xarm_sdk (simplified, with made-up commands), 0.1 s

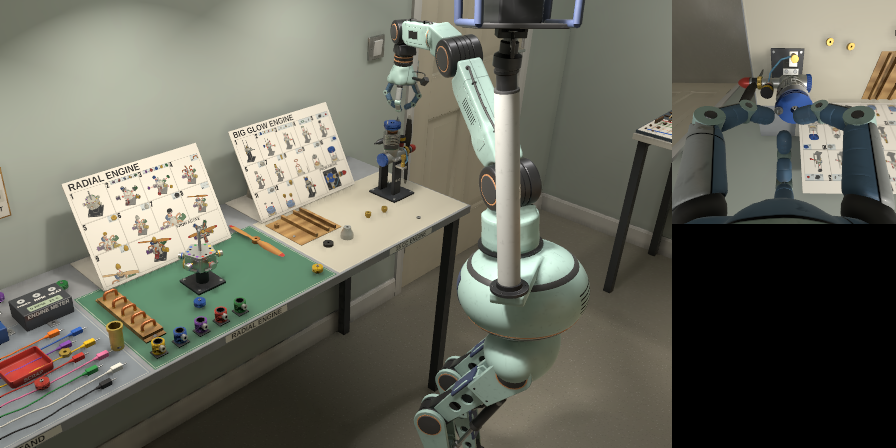R 435 -421 1100, 0 -1 -100, 75 67 0, 24, tips 0 -20 133, 18 10 132, -18 10 132. Base. Camera -341 1642 1871, 38 -79 -48, -90 -44 2
arm.set_servo_cartesian([434.9, -421.3, 1099.9, -180.0, 0.4, 131.7])
arm.set_gripper_position(146)
arm.move_thumb(0.0, -20.2, 132.7)
arm.move_index(17.6, 9.7, 132.5)
arm.move_middle(-17.5, 10.4, 132.1)
base.move(0.0, 0.0, 0.0)

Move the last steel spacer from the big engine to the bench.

arm.set_servo_cartesian([446.1, -432.3, 1073.1, -180.1, 0.8, 131.8])
arm.set_gripper_position(147)
arm.move_thumb(0.0, -20.4, 132.9)
arm.move_index(17.9, 9.8, 132.6)
arm.move_middle(-17.9, 10.7, 132.3)
base.move(0.1, 0.0, 0.0)
